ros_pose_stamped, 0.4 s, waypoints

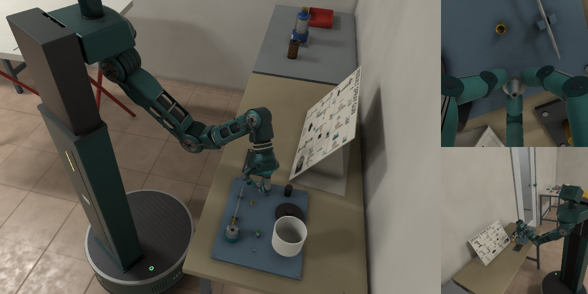R 223 -499 848, 0 0 -100, 46 89 0, 19, tips 0 -17 152, 15 9 152, -16 9 152. Base. Camera -395 -894 1735, 52 49 -70, 70 -72 2
pose: {position: {x: 0.2226, y: -0.4985, z: 0.8483}, orientation: {x: 0.239, y: 0.971, z: 0.000, w: 0.001}}
gripper: {position: 0.0188}
thumb: {thumb_x: 0.0000, thumb_y: -0.0174, thumb_z: 0.1518}
index: {index_x: 0.0151, index_y: 0.0087, index_z: 0.1519}
middle: {middle_x: -0.0159, middle_y: 0.0092, middle_z: 0.1516}
base: {forward: 0.0000, left: 0.0000, turn_left: 0.000}

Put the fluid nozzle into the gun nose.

pose: {position: {x: 0.2226, y: -0.4991, z: 0.8832}, orientation: {x: 0.239, y: 0.971, z: 0.000, w: 0.000}}
gripper: {position: 0.0040}
thumb: {thumb_x: 0.0000, thumb_y: -0.0074, thumb_z: 0.1475}
index: {index_x: 0.0022, index_y: 0.0013, index_z: 0.1451}
middle: {middle_x: -0.0037, middle_y: 0.0027, middle_z: 0.1455}
